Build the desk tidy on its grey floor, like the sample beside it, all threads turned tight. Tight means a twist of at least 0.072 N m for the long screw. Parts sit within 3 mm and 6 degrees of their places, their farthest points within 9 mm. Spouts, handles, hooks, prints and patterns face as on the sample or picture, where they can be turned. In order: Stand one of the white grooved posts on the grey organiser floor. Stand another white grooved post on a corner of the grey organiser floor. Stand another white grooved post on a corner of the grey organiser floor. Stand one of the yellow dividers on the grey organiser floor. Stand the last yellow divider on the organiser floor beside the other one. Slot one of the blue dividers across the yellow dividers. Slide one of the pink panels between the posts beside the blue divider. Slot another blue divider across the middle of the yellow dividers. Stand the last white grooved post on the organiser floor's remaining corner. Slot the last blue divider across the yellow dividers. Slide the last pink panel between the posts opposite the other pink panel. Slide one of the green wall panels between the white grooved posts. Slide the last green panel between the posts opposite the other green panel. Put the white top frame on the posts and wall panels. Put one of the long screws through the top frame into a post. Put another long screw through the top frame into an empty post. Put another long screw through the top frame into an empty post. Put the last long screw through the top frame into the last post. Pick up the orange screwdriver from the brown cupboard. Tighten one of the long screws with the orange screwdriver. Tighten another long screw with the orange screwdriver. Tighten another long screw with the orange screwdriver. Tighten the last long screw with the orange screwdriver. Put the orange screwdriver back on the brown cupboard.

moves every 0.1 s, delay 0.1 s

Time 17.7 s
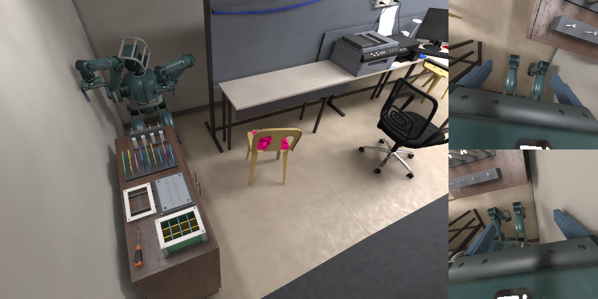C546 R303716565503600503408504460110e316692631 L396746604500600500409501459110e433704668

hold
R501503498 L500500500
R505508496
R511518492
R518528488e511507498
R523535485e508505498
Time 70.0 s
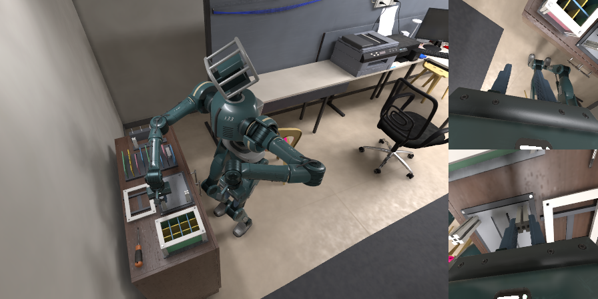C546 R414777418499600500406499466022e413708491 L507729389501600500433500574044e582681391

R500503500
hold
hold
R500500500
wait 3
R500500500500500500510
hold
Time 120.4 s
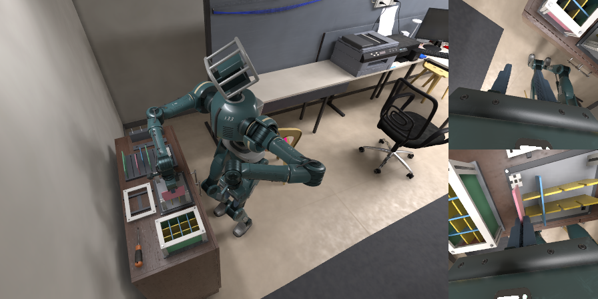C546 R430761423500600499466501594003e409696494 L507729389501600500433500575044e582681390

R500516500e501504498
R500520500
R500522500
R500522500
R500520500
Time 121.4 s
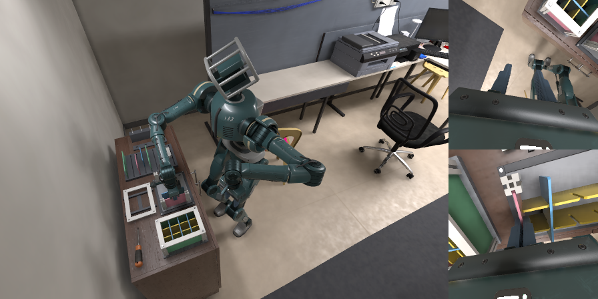C546 R430778423500600499466501594003e411704493 L507729389501600500433500575044e582681390

hold
R500500500
hold
hold
hold
R500500500500500500511
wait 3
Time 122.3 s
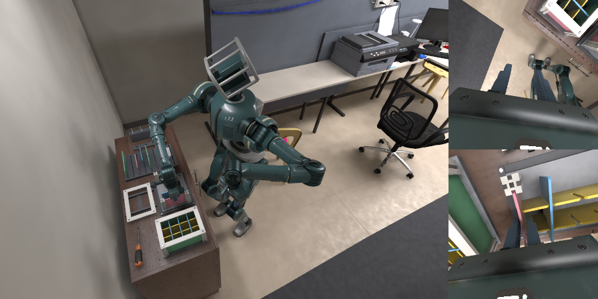C546 R430778423500600499466501594014e411704493 L507729389501600500433500575044e582681390

R500498500
R500492500
R499484501500499500500
R498478504500498500500
R496478510501495500504
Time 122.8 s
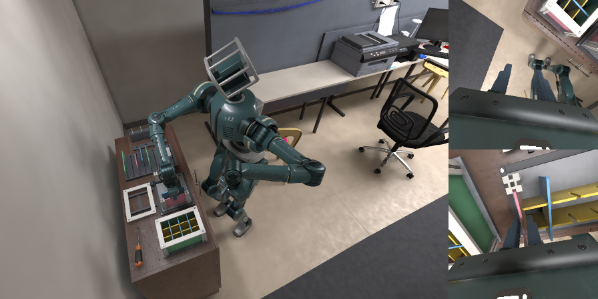C546 R430776423500600499466501594014e410703493 L507729389501600500433500575044e582681390

R491485519500489500500
R487492527500484500500
R485497531500482500500e481493528
R485499532501482500500e483493528
R485500533501481500500
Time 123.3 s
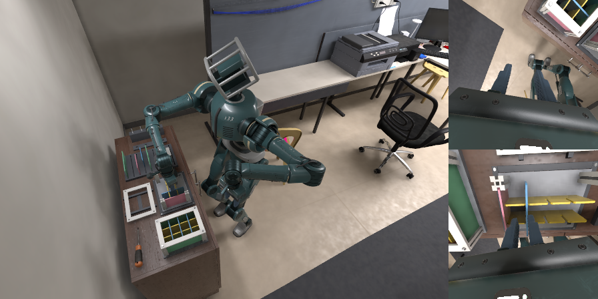C546 R425768434500600499446501584018e403698504 L507729389501600500433500575044e582681390

R485500533500481500500
R484500533500481500500
R484500533501481500500
R485500533501481500500
R485501533500481500500e492496534
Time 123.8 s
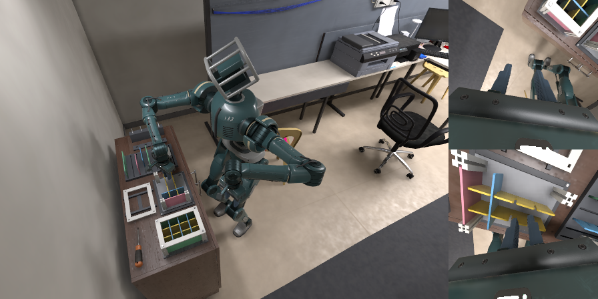C546 R417768452500600499420500560018e395697522 L507729389501600500433500575044e582681390

R485500533500482500500e493495536
R485500533501482500500e495498536
R484501533501481500500e497498535
R484501533501481500500
R484499533500481500500
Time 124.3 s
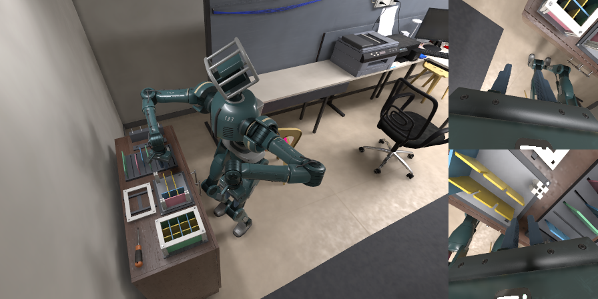C546 R409768470500600499404500529018e392695541 L507730389501600500433500574044e582682391

R485500534500481500500
R485500533500481500500
R485500532501481500500
R485501533501481500500
R485503532500481500500
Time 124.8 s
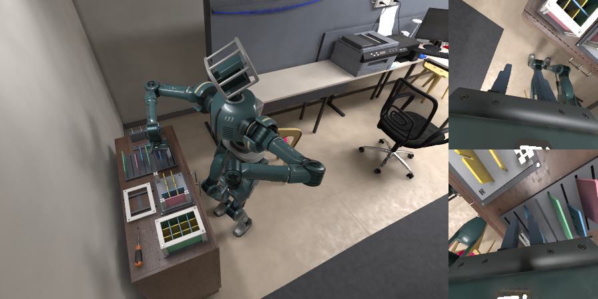C546 R401768489500600499400499494018e394695561 L507729389501600500433500575044e582682391

R486506529500483500500e510500530
R489510524500486500500e508500521
R493513514500492501500
R497513507501497501500
R499508502501499500500
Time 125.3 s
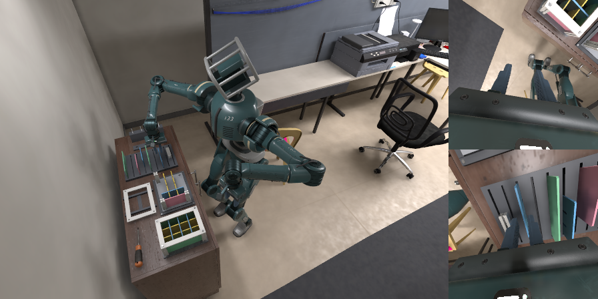C546 R395772503499600499406499467018e399696574 L507729389501600500433500575044e582681390

hold
hold
R500503500
R500508500499500500500
R501515500
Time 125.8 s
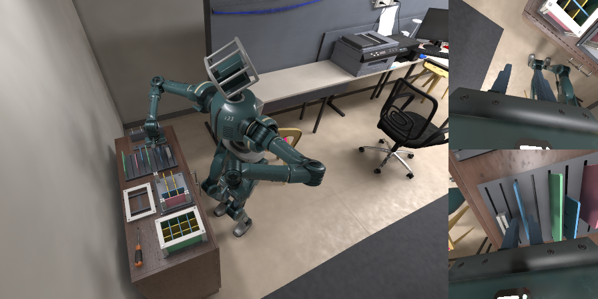C546 R395774503499600500406499466018e398697574 L507729389501600500433500574044e582681390

R501519500
R500517500
R500511500
R500505500
hold
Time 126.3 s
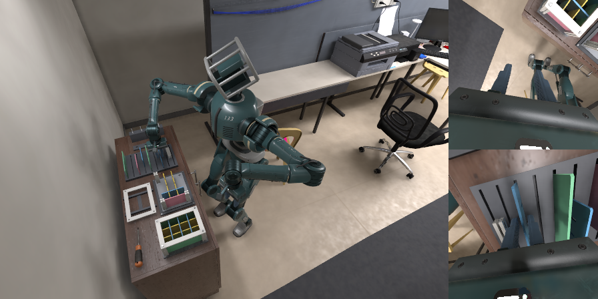C546 R395782504499600499406499466018e398699573 L507729389501600500433500575044e582681390

hold
R500500500500500500482
hold
hold
hold
R500499500
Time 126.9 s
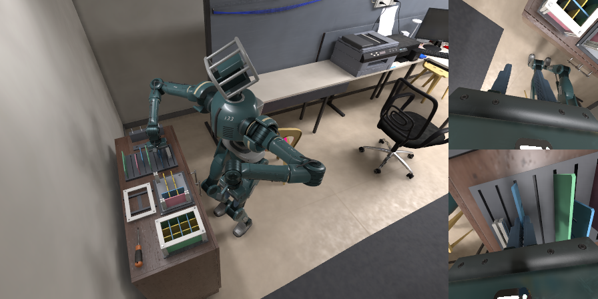C546 R395783504499600499406499466004e398700573 L507729389501600500433500575044e582681390

R500492500
R500483500
R500468500
R500456500
R501453498500501500500
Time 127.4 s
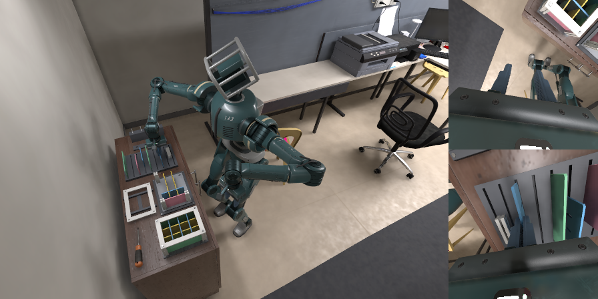C546 R395775504499600499406499466003e399698575 L507729389501600500433500575044e582681390

R502458495500504500500
R505470488501509499500e496488490
R509482482501514499500e493488482
R511490478500517500500
R511494476500519500500
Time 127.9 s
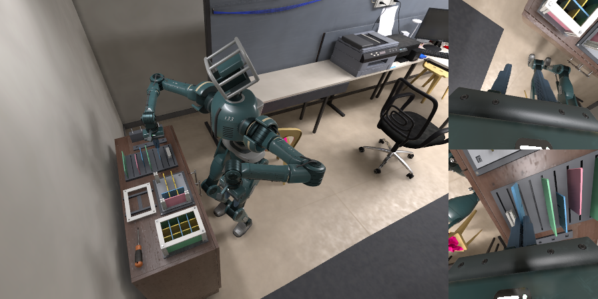C546 R397756498500600499402500478003e398692572 L507730389501600500433500575044e582682390

R512497475500520500500
R512500475500519500500
R512501475499519500500
R511500475499520500500
R511500475500520500500
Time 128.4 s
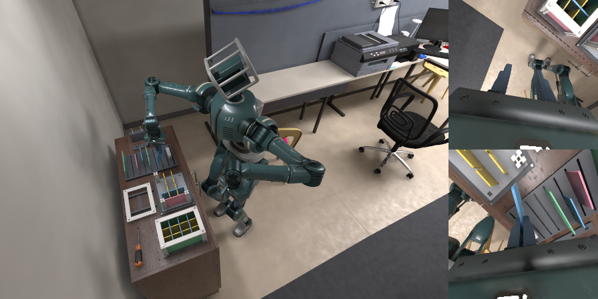C546 R403755485500600499401500513003e394690558 L507729389501600500433500575044e582682390

R512500476500519500500
R512500476500519500500
R512500476500520500500
R512500475500520500500
R512500475499519500500
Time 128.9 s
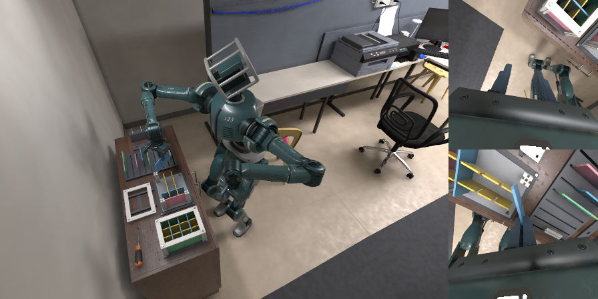C546 R409755471500600499412500548003e393689543 L507729389501600500433500575044e582682390

R511500476499519500500e503496473
R511500476500520500500
R512500476500520500500
R512500476500519500500
R512501476499519500500
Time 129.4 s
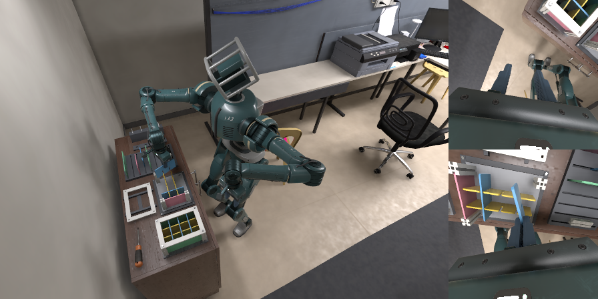C546 R416755458500600499436500577003e394688528 L507730389501600500433500574044e582681390

R512502476499519500500
R510506479500517500500
R508509483500513500500
R504513490500508500500
R501514496e502505494
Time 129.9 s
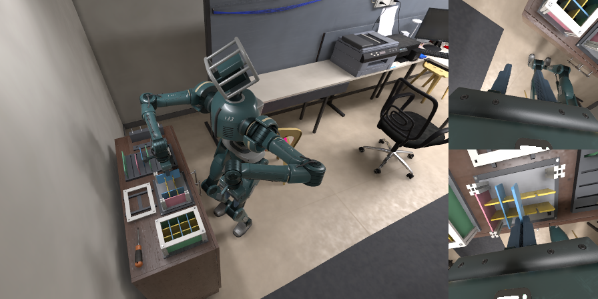C546 R421756447500600499461501592003e397689515 L507729389501600500433500574044e582681390

R500510499e500500500
hold
hold
R500500500500500500500
hold
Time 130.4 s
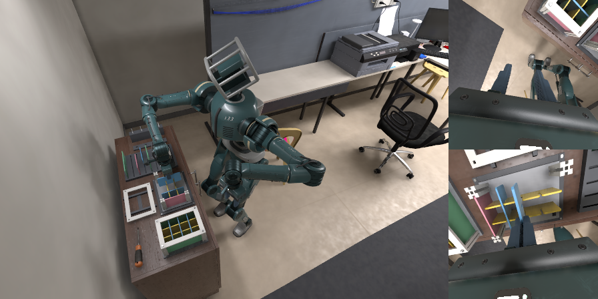C546 R421761445500600499466501594003e398690514 L507729389501600500433500575044e582681390

R500503500
R501508501
R501516501
R500522500
R499524500
R500525500
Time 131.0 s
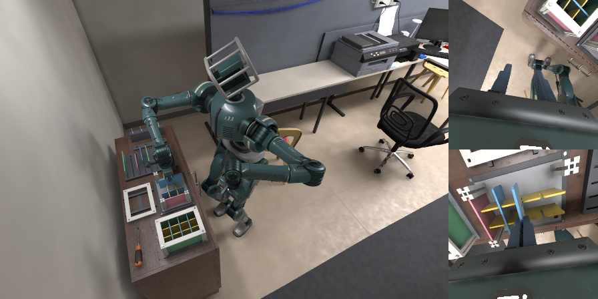C546 R421767445500600499466501594003e398694513 L507729389501600500433500575044e582681390

R500524500
R500522500
R500516500
R500509500
R500504500
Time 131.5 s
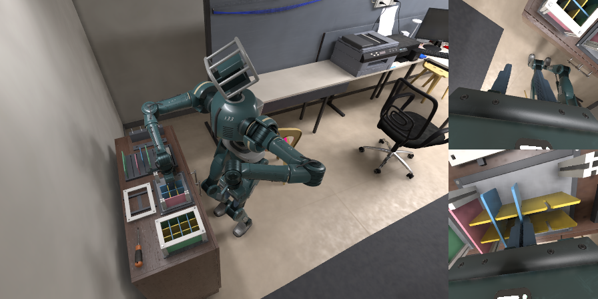C546 R421779445500600500466500594003e399700512 L507729389501600500433500575044e582681390

hold
hold
R500501500500500500511
hold
hold
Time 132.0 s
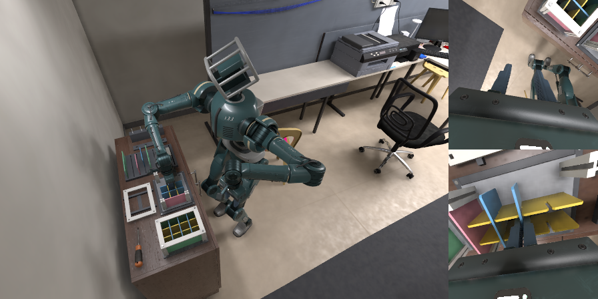C546 R421780445500600499466501594009e399701512 L507729389501600500433500575044e582681390

hold
R500496500
R500489500
R500478501e498485502
R500467503501498500500
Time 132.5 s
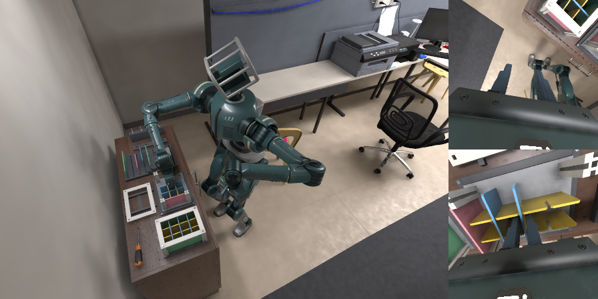C546 R421777445500600499466501594014e398700512 L507729389501600500433500575044e582681390

R498466509504494500522
R497474516507489500500
R495484522508486500500
R495492524509485500500
R494497525510484500500
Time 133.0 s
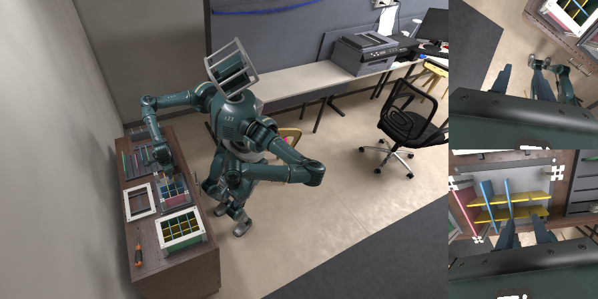C546 R420764453499600509450492586036e397692516 L507729389501600500433500575044e582681390

R494500525511483500500
R494501526511483500500
R493502526511484500500e499495504
R493502525510484500500
R494501524510484501500
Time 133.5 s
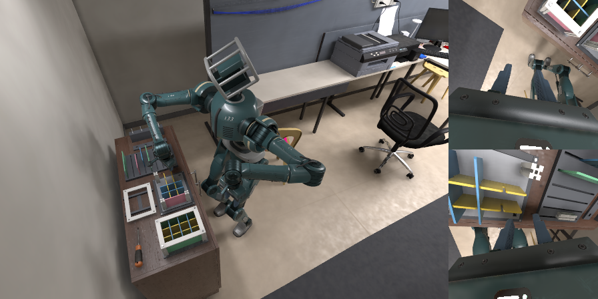C546 R417764466494596527426478564036e396690518 L507729389501600500433500575044e582681390

R494501525510484501500
R493502525510483500500
R493502524511484498500
R494501524512486496500
R495501525512487495500
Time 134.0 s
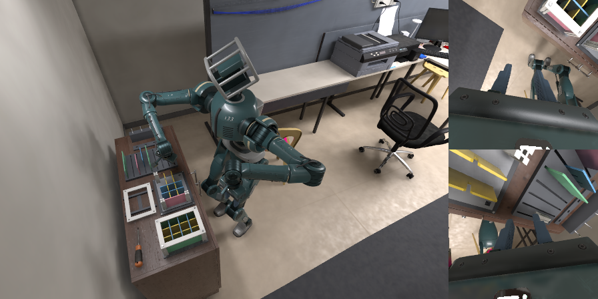C546 R414765480485590541411470534036e396689521 L507729389501600500433500575044e582681390

R495501525513487494500
R495501525513487494500
R494501524513487494500
R494501525513487494500e499498504
R494500525513487494500
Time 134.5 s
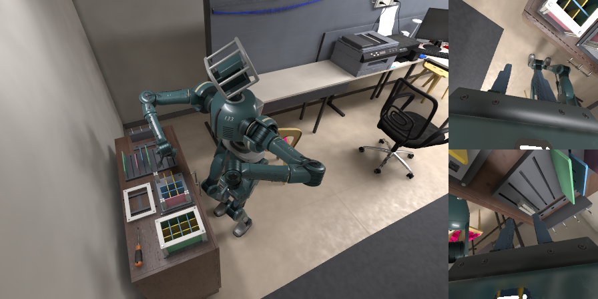C546 R412766493483580557403477504036e395691524 L507729389501600500433500575044e582681390

R494500524512487494500
R494501523512487494500
R494505524513488494500
R494510523512488494500
R495519520510489495500
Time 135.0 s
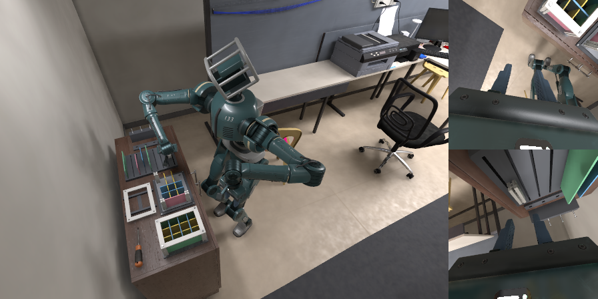C546 R409767507477568570403491477036e394691526 L507729389501600500433500575044e582682390

R496529513507492497500
R498532507504495498500
R499526503
R500516501
hold
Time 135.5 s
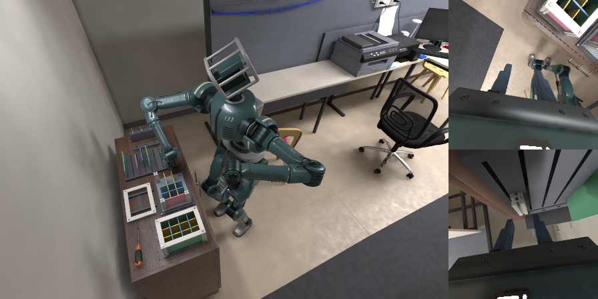C546 R407781512472562573406498466036e394700524 L507729389501600500433500575044e582682390

R500501499
hold
hold
R500504500500500501500
R501509501
R501514501e503508493
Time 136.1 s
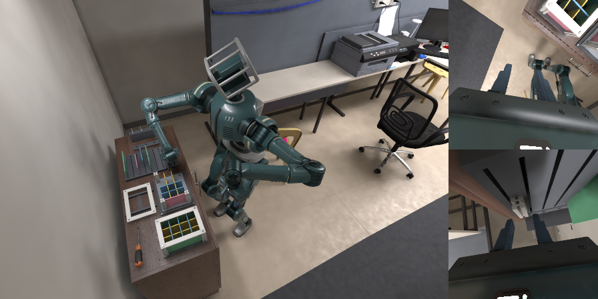C546 R407782512472562573406497466036e395702523 L507729389501600500433500575044e582682390

R501516501500500501500e503508493
R500514501
R500510500
hold
R500501500
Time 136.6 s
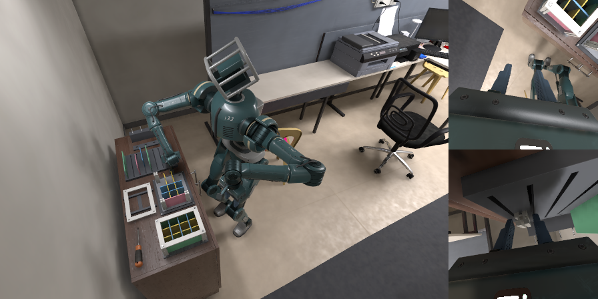C546 R408789513471562573406496466036e396706521 L507729389501600500433500574044e582681390

R500500500500500500464
hold
hold
hold
hold
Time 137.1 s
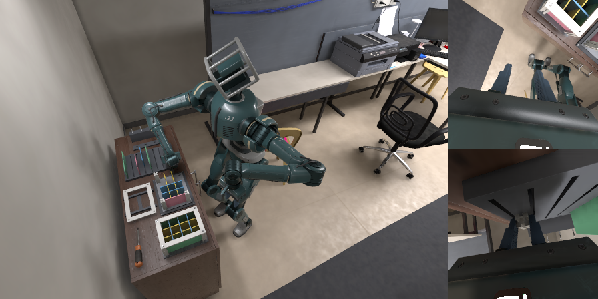C546 R408789512471562573406496466022e396706521 L507729389501600500433500574044e582681390

hold
R500499500
R500493500
R500485500
R501474499498500499500
R502467496496500498500
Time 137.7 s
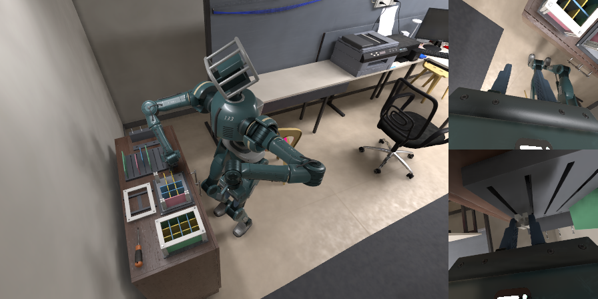C546 R408785512471562573406496466022e395704522 L507729389501600500433500574044e582681390

R505471491491500496500
R507479488486500494500
R508487486484500493500
R509491485483500493500e497487522
R509494484483500492500e498489521
